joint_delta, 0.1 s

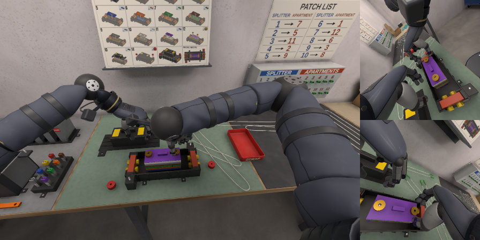R joints 98 35 -94 126 65 -107 122, 460 -136 121, 0 0 -100, 81 -58 0, 38, tips 15 21 124, 24 73 125, 6 73 125, -10 40 66, -22 40 59. L joints 86 20 -77 77 110 -75 -47, 538 -23 138, 0 0 -100, 21 98 0, 35, tips 15 -22 124, 23 -72 125, 6 -73 125, -10 -40 66, -22 -39 59. Torso joints 645. Base. Head -20 39. Camera 131 -29 519, 73 -27 -62, -35 -94 0

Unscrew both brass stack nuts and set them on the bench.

R501500502500502499499501t500500500i500499500m500500500r500500499l500500500 L498458509468550408350502t500502500i500499500m500499500r500500500l500500499 T499 B500500500
